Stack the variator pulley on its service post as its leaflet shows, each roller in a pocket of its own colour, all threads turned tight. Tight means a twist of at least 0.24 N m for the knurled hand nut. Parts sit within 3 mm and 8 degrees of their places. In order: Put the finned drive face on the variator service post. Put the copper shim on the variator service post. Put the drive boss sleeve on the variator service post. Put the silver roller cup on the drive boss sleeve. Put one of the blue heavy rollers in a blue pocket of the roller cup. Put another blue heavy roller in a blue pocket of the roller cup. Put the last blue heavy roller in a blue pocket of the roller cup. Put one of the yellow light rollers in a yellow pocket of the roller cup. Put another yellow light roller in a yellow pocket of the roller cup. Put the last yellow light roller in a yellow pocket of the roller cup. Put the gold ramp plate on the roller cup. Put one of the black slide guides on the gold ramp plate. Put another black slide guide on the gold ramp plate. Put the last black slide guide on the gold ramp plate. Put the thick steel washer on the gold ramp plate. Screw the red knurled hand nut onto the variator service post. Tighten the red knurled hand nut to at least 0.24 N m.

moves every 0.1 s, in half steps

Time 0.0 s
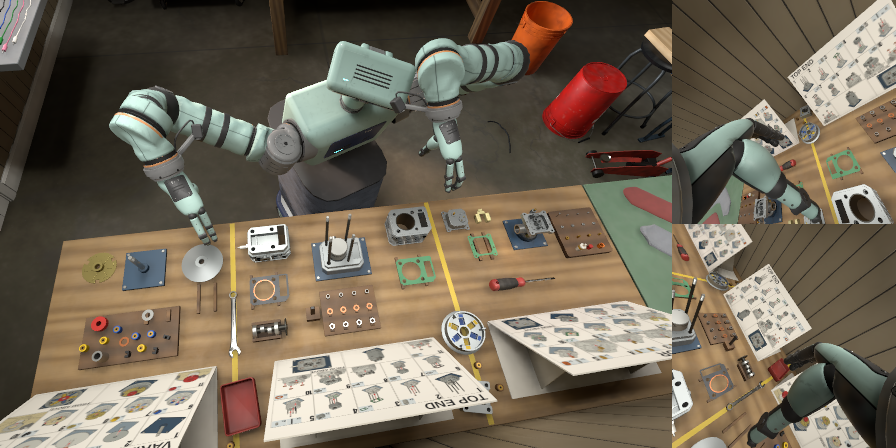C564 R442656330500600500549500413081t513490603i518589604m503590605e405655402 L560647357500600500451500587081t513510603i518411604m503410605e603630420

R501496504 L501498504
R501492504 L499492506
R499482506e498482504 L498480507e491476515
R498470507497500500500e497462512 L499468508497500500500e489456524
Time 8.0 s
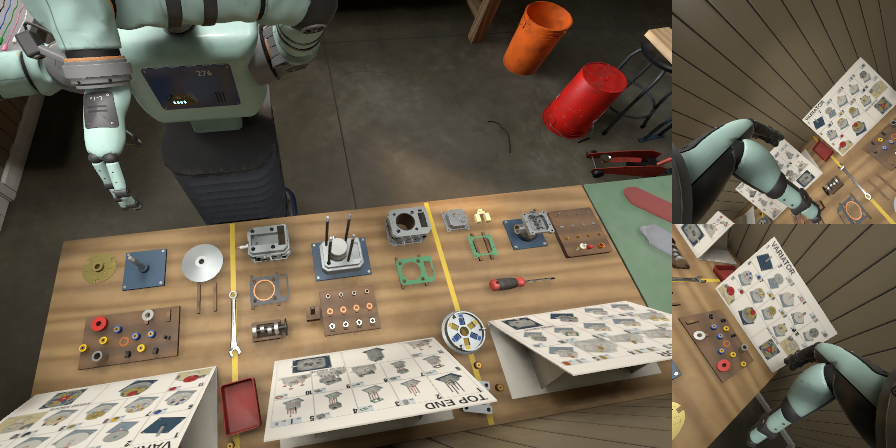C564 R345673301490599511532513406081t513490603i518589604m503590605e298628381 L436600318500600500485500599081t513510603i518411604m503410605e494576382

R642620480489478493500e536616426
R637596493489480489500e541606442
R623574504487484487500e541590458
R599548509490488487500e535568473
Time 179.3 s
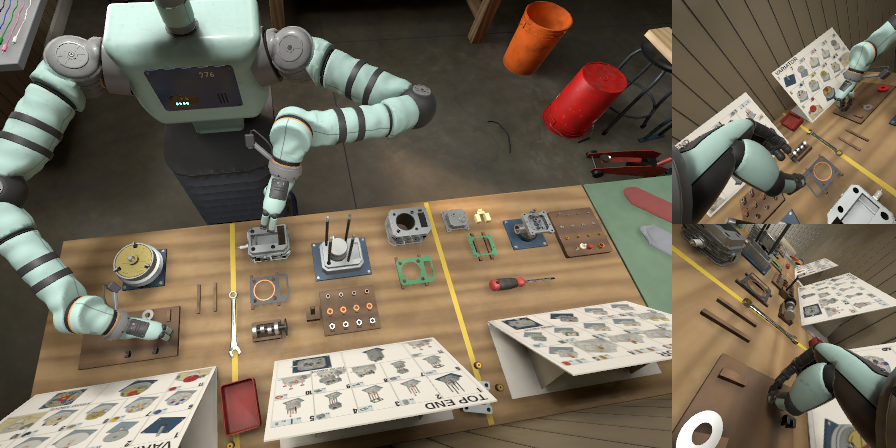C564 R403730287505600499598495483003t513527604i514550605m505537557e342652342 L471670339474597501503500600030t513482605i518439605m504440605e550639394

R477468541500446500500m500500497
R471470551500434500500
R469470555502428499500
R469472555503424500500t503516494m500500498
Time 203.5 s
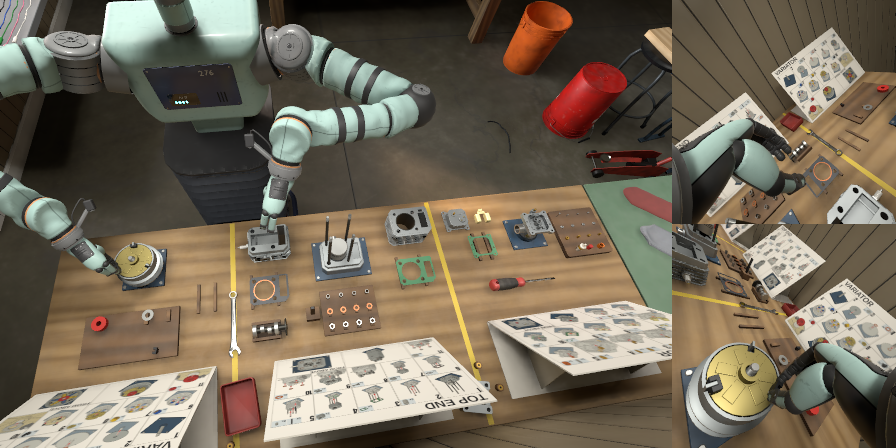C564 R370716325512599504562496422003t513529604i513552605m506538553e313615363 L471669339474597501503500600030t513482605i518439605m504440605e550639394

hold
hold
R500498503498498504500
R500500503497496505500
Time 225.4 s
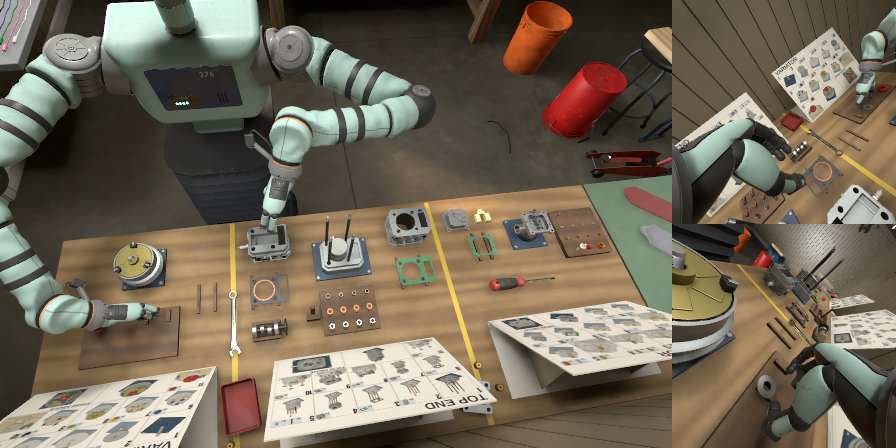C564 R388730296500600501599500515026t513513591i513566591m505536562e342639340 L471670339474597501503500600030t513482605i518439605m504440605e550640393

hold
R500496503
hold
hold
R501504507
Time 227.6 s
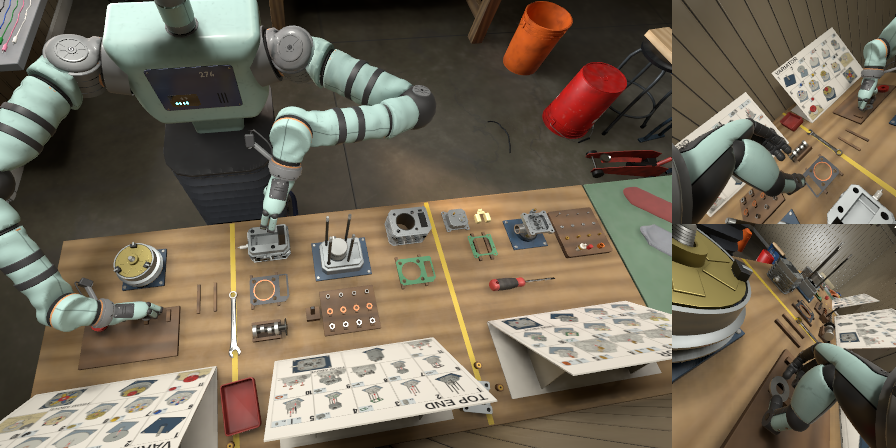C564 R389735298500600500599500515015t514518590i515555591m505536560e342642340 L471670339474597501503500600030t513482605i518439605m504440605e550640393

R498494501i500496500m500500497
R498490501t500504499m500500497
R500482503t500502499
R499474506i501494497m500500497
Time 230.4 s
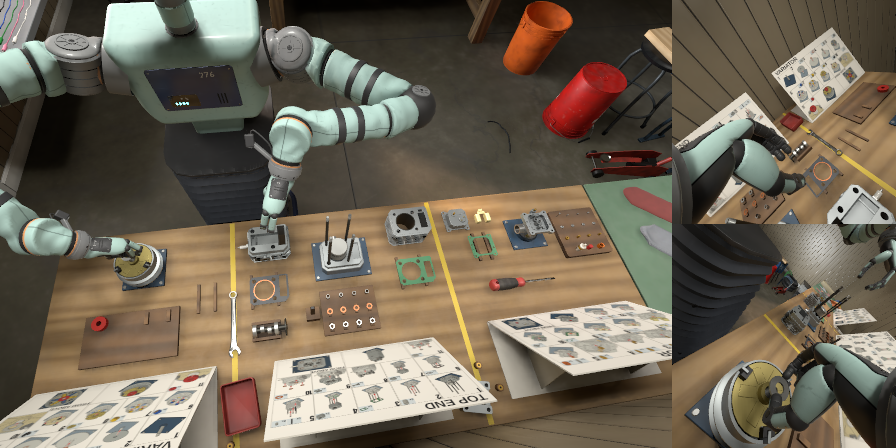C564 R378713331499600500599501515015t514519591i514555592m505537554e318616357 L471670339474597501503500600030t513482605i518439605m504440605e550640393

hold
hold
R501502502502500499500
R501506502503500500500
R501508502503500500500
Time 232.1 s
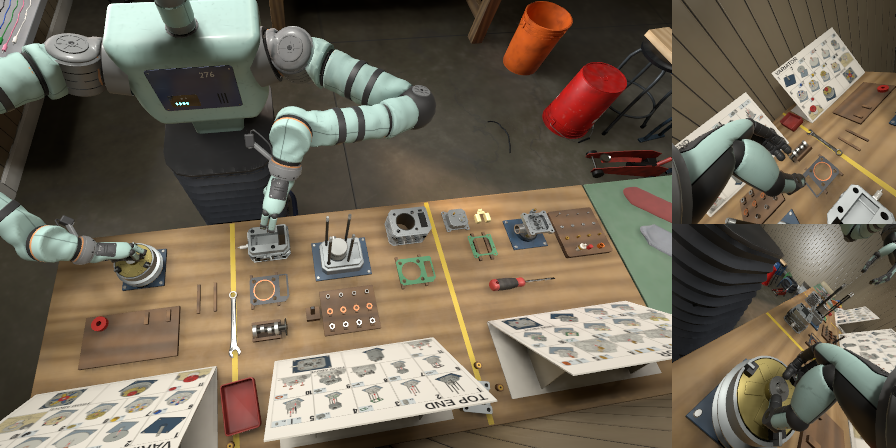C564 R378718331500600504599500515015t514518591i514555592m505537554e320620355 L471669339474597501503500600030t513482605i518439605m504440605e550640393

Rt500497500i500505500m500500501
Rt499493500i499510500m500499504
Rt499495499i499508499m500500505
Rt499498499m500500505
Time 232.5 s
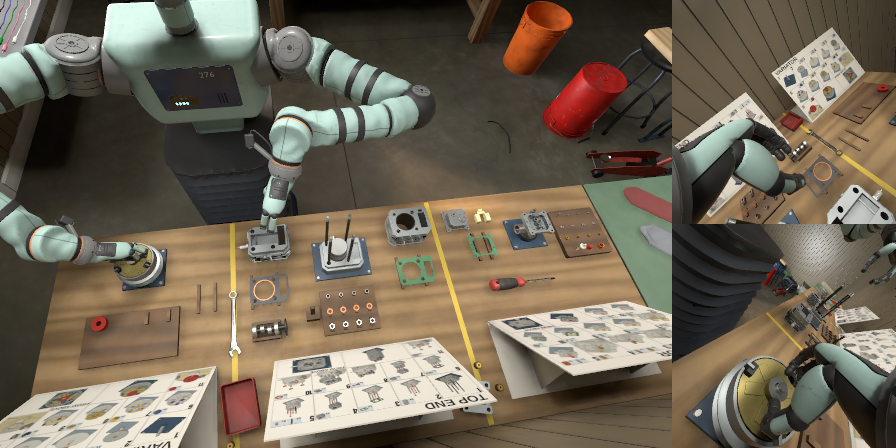C564 R378718331500600503599500515023t514514591i514562592m505537557e320620355 L471669339474597501503500600030t513482605i518439605m504440605e550640393

Rm500500504
hold
R500494500m500500502
R500488500m500500501
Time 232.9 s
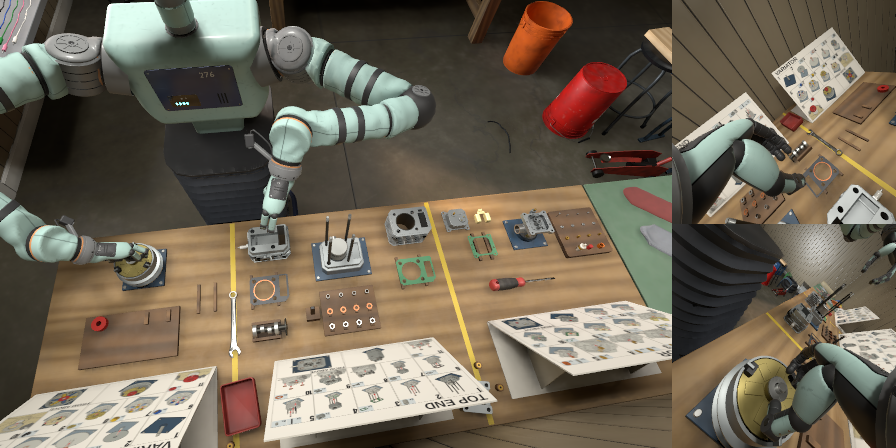C564 R378718331500600503599500515025t513513590i513565591m505537562e320620355 L471670339474597501503500600030t513482605i518439605m504440605e550640393

R500478503
R500466503
R500464503e490486513
R500470503e491490512
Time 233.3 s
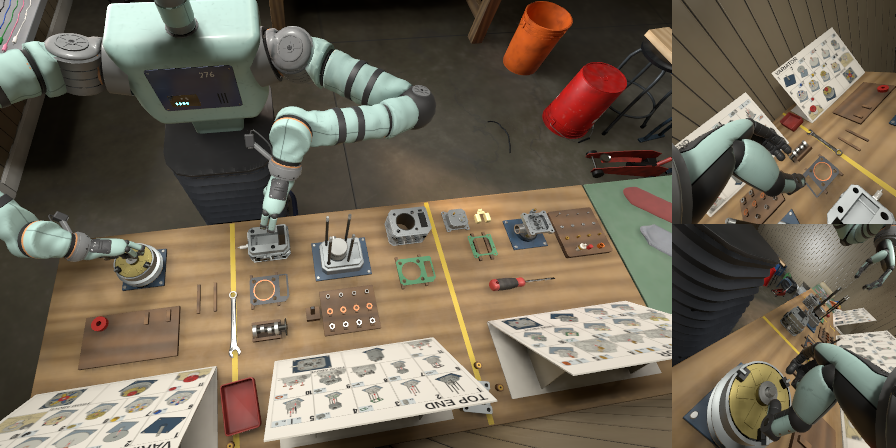C564 R378713331500600503599500515025t513513590i513565591m505537562e318616357 L471670339474597501503500600030t513482605i518439605m504440605e550640393

R500480503e497494505
Re498500501
hold
hold
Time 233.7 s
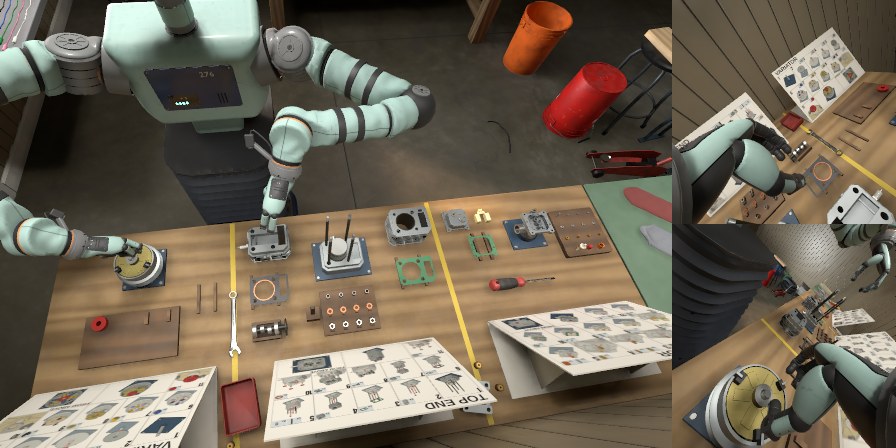C564 R378710331500600503599500515025t513513590i513565591m505537562e317615358 L471670339474597501503500600030t513482605i518439605m504440605e550640393

R501496502
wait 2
Rt501499504i500503505m500500504
Rt502493509i500510511m499501517
Rt500485513i502518512m498524537
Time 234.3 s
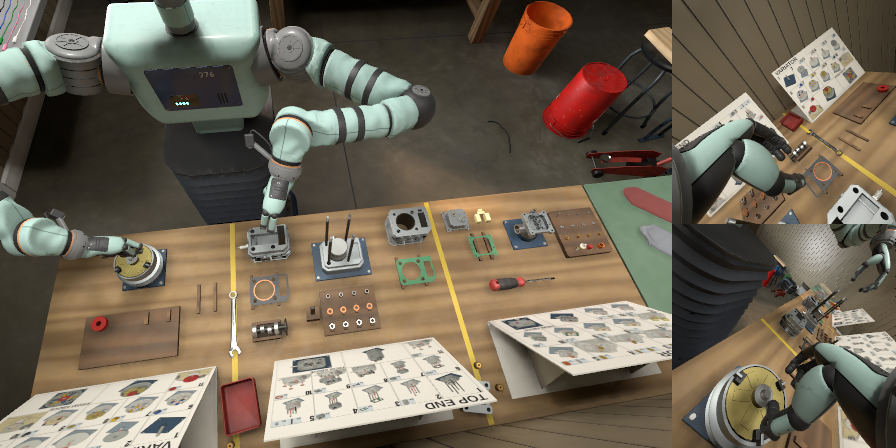C564 R378710331500600503599500515029t514511594i513570597m505536568e318615358 L471669339474597501503500600030t513482605i518439605m504440605e550640393

Rt500480509i503519507m498546537
Rt501483504i504512502m499545524
Rt500491500m500533507
Rt499497500i502501500m500515500
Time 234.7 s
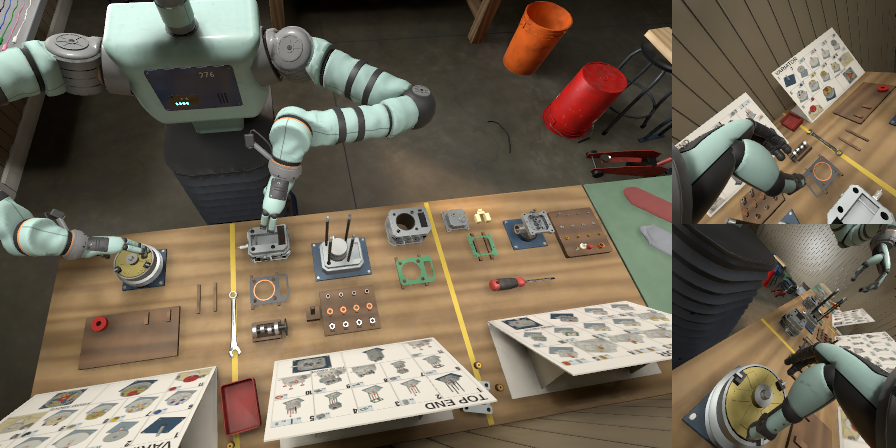C564 R378710331500600504599500515081t515491604i517589604m503582606e318615358 L471669339474597501503500600030t513482605i518439605m504440605e550640393

Rt498499499m500507499
Rt499499500m500503500
hold
R495500491t500510501i500490501m500493500
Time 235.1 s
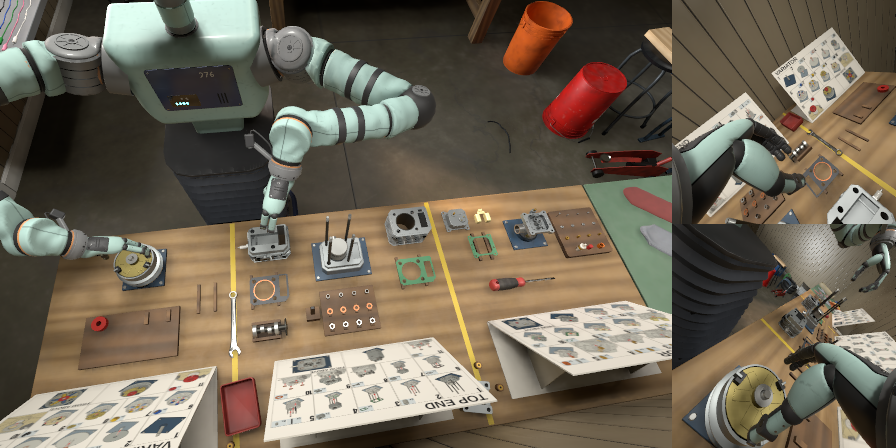C564 R378710331500600504599500515081t513489603i518589604m503590605e318615358 L471669339474597501503500600030t513482605i518439605m504440605e550640393

R486506473498496501500t500516501i500484501m500488500
R476512447497492500500t500515501i500485501m500488500
R465520423497492500500t499511500i500494500m500488500
R459528413497490500500i500495500m500490500
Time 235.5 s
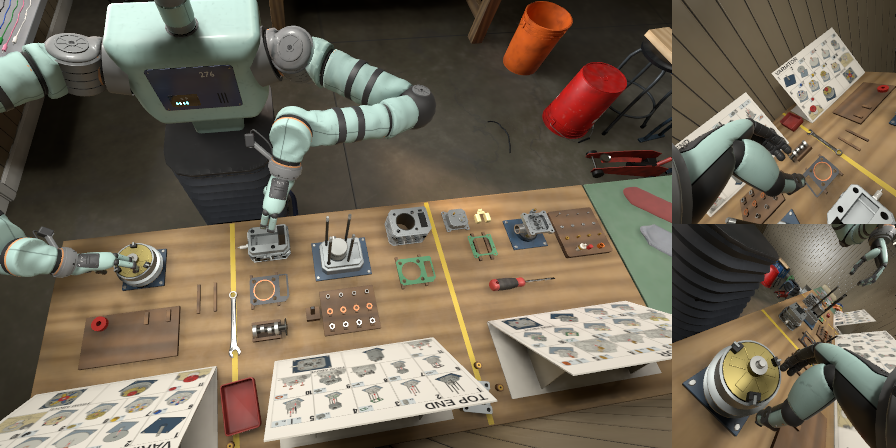C564 R373713319500600503598500519056t513506605i518573605m503576605e320621355 L471669339474597501503500600030t513482605i518439605m504440605e550640393

R459534410497490500500t500504500i500496500m500495500
R459538410496490501500i500499500m501500500
R459540410496490501500t501506500i500497500m500499500
R465536423496490501500t500501500i500499500
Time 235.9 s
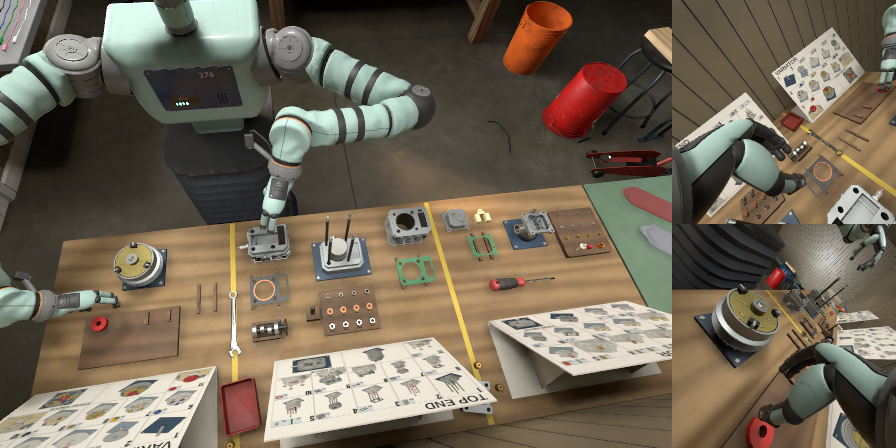C564 R364722299500600502596499528048t513510605i518570605m504571605e329636346 L471669339474597501503500600030t513482605i518439605m504440605e550640393

R474528444496492501500t500505500i500495500m500497500
R484516467t500498500i501500500m500499500
R494506487i500501500
Ri500502500
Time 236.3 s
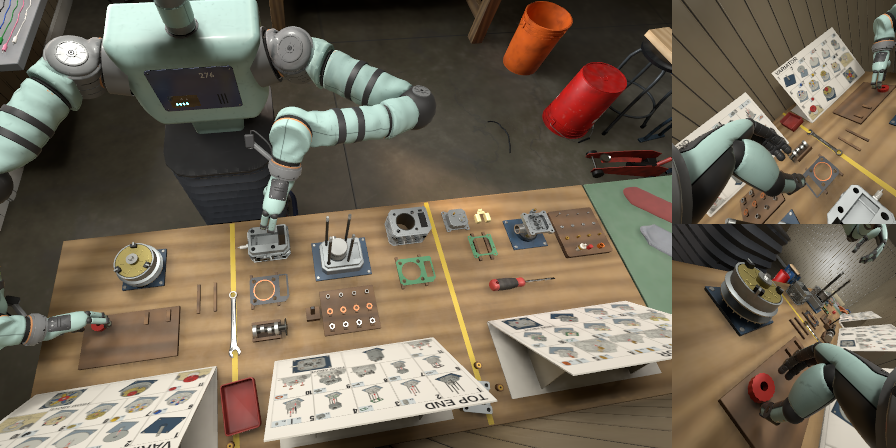C564 R360727290501600500595499531045t513511605i518568605m504569605e338647342 L471670339474597501503500600030t513482605i518439605m504440605e550640393

hold
hold
hold
R501502507t500499500
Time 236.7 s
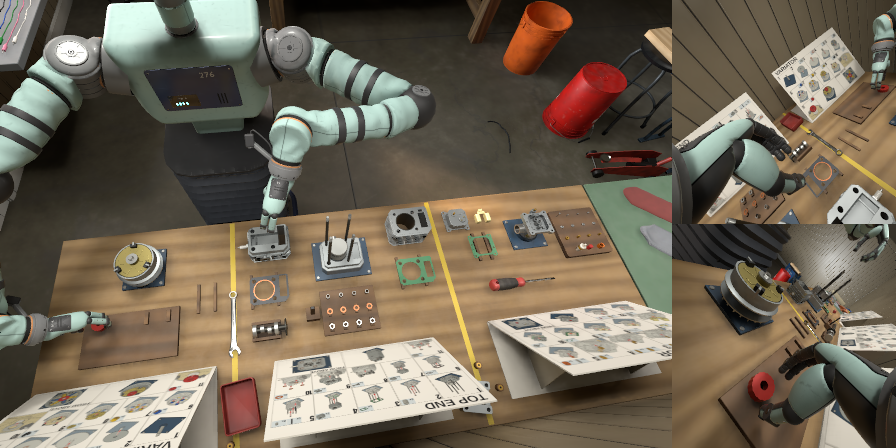C564 R360727290500600500595500531046t513510605i518569605m504569605e338647342 L471670339474597501503500600030t513482605i518439605m504440605e550640393

R500510513
R500518516
R500522516
R499518511
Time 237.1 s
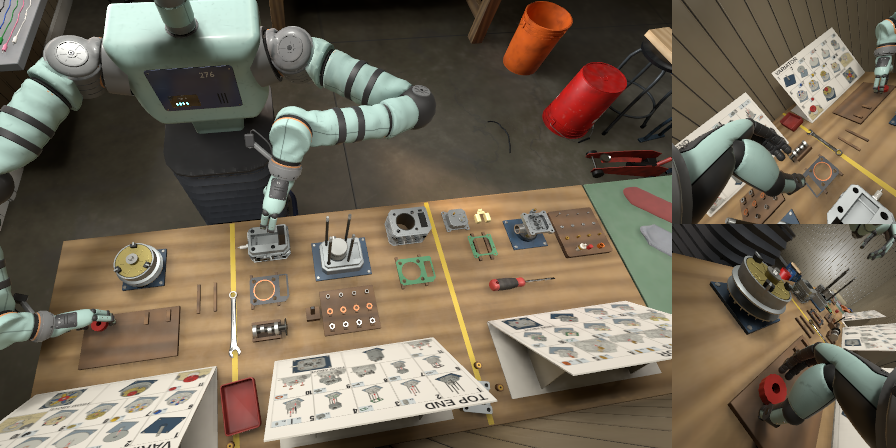C564 R360732292500600500595500531047t513510605i518569605m504569605e337648343 L471669339474597501503500600030t513482605i518439605m504440605e550640393

R499510506
hold
hold
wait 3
R501496504
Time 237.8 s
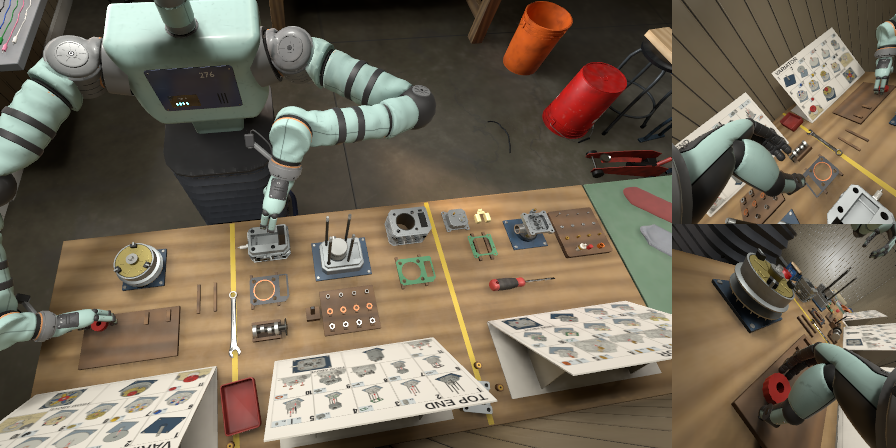C564 R360733293500600500595500531047t513510605i518569605m504569605e337649343 L471669339474597501503500600030t513482605i518439605m504440605e550640393

hold
hold
Rt500503500i500497500m500497500
Rt500508500i500492500m500491500
Rt500502500i500499500m500499500
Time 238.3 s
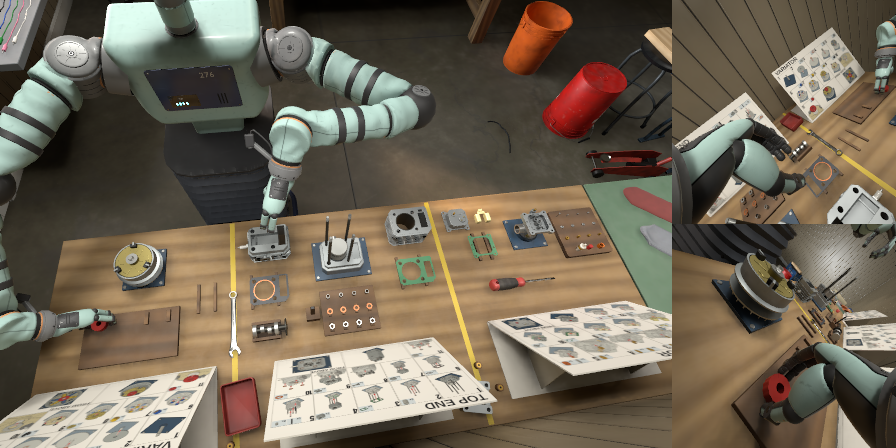C564 R360733293500600500595500531038t513514605i518564605m504564605e337649343 L471669339474597501503500600030t513482605i518439605m504440605e550640393

Rt500506499i500496499m500498499
Rt500503500i500496500m500496500
Rt500504500m500495500
Rt500504500i500496500m500496500
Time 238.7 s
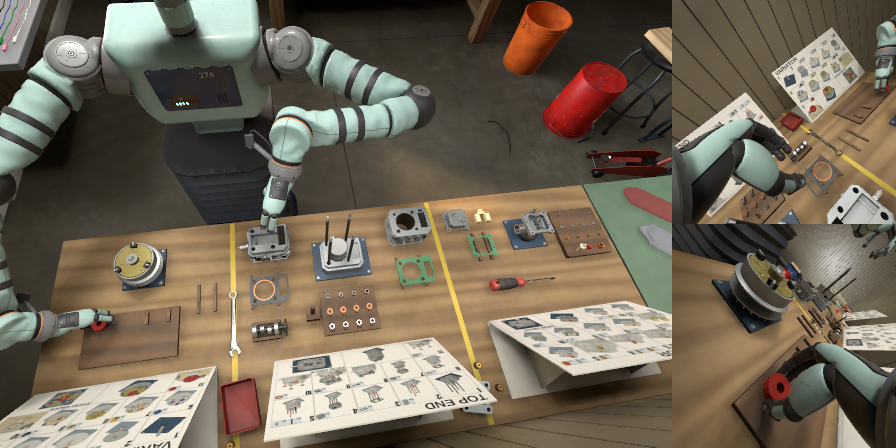C564 R360733293500600500595500531032t513517605i518561605m504561605e337649343 L471669339474597501503500600030t513482605i518439605m504440605e550640393

Rt500501500i500499500m500500499
Rt500507498i500496499m500499499
Rt501512497i500493498m500497499
R501494504t501513497i500492498m500496499
R501488504i499491498m500495499
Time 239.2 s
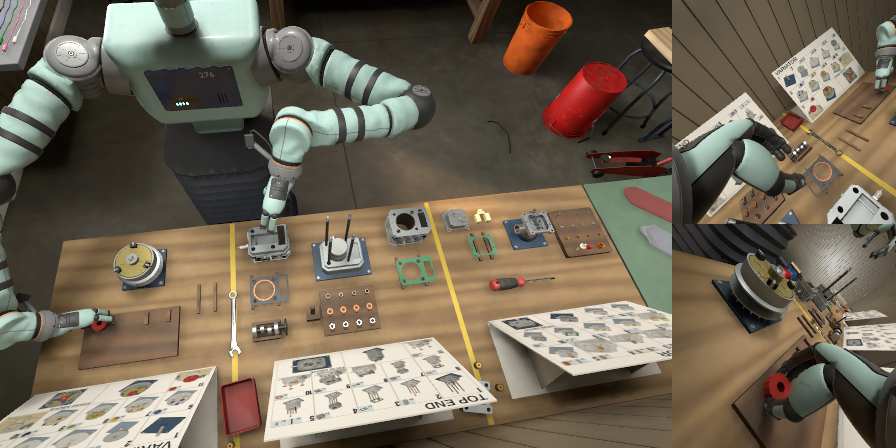C564 R360733293500600500595500531030t513519604i518561605m504561605e337649343 L471670339474597501503500600030t513482605i518439605m504440605e550640393

R501478504500496500500t501512498
R503468510500486500500
R507464515500472500500
R511466527500450500500
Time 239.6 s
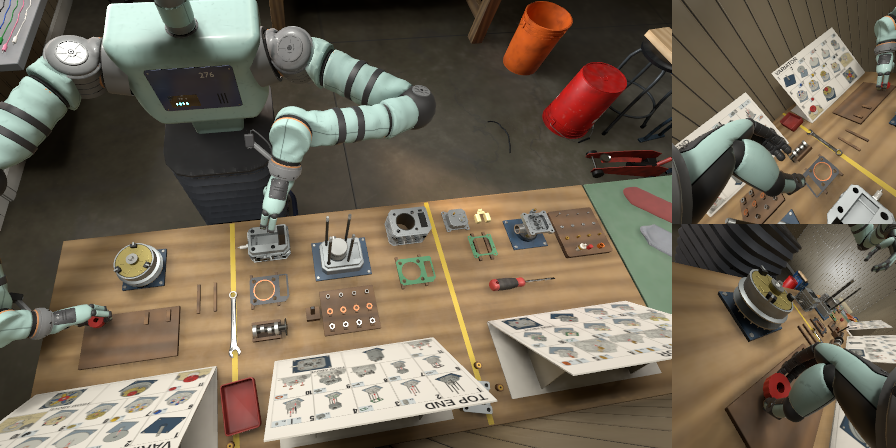C564 R361727294500600500591500541029t513518604i517561605m503560605e336644343 L471669339474597501503500600030t513482605i518439605m504440605e550640393

R514470534500434500500
R517470535500428500500
R517470538501426502500
R517472538501426502500e537468486
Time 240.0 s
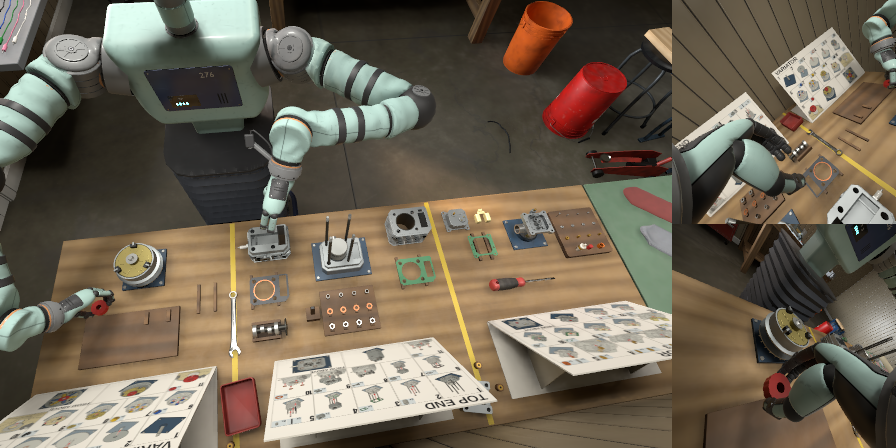C564 R364721301500600499557501582029t513518604i517561605m503560605e341638341 L471670339474597501503500600030t513482605i518439605m504440605e550640393

R517472538501424502500
R515470539501424502500e523466494
R515470539503426500500e518470496
R516474536502426499500e525464496
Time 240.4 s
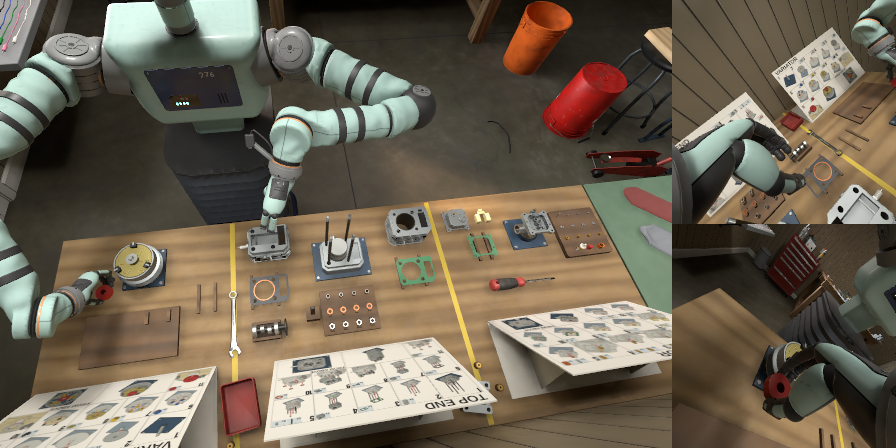C564 R367716309501600500504500600029t513518604i517561605m503560605e345629340 L471670339474597501503500600030t513482605i518439605m504440605e550640393

R516476536500426500500
R517480538501426502500
R517484538501426502500
R517486538501426502500e520470502
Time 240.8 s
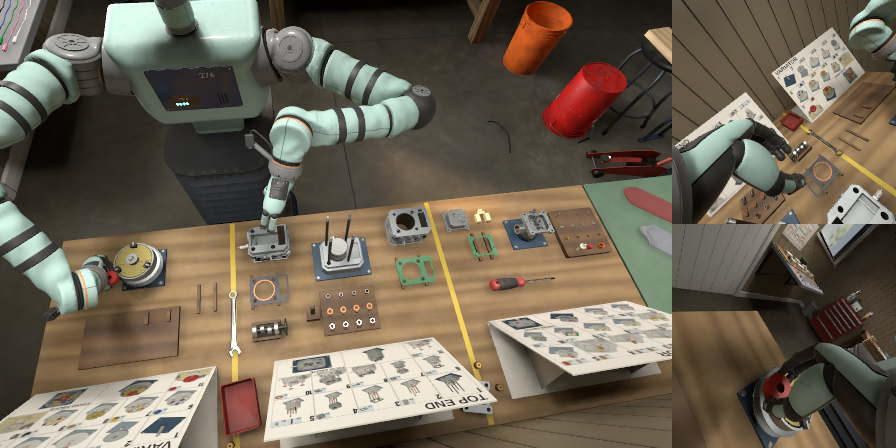C564 R371712316501600500455501589029t513518604i517561605m503560605e350620340 L471670339474597501503500600030t513482605i518439605m504440605e550640393

R516486536500426500500e510478503
R517488535500426500500
R517490535500426500500
R517490535500428500500
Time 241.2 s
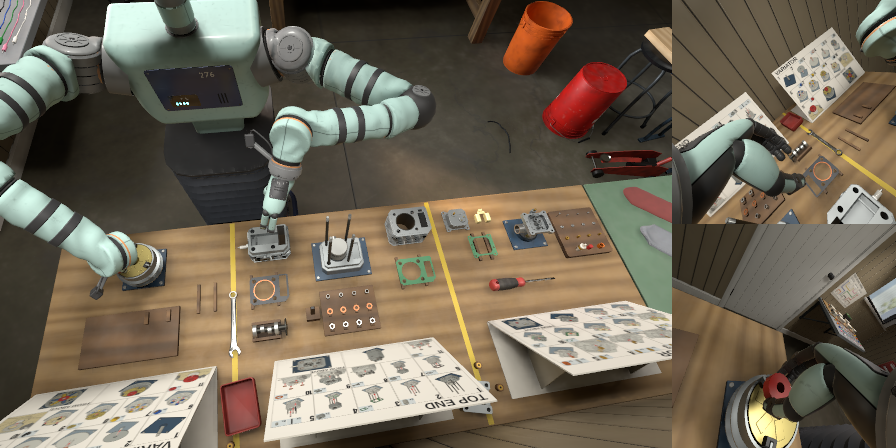C564 R375710324501600500410501544029t513518604i517561605m503560605e353613341 L471670339474597501503500600030t513482605i518439605m504440605e550640393

R516492536501430502500
R512494528501444502500
R509496521500462500500
R503498513500480500500
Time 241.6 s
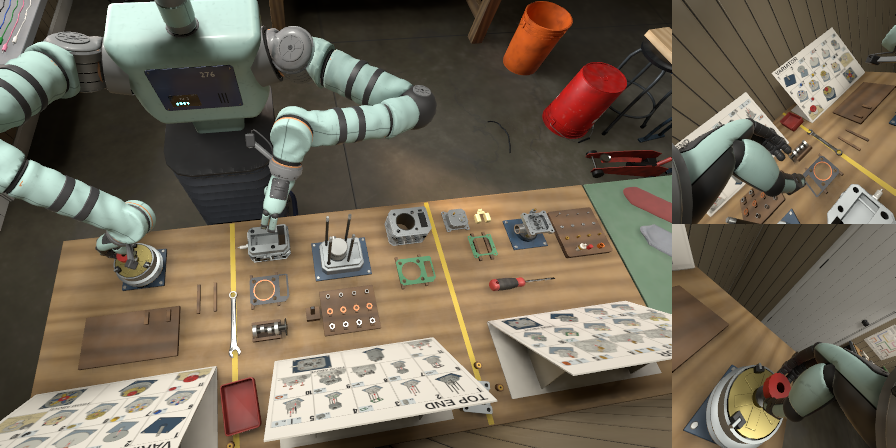C564 R378709330500600500400500502029t513518604i517561605m503560605e358608342 L471670339474597501503500600030t513482605i518439605m504440605e550640393

hold
hold
hold
hold
